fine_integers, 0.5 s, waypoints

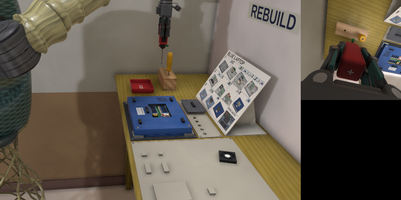R 966 30 291, -1 -1 -100, -62 -79 2, 41. Camera -239 -1053 607, 66 63 -40, 71 -71 5
96614,2972,29085,29572,-10205,-176,4145

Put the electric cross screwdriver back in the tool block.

101505,4272,26441,29622,-10104,36,3165
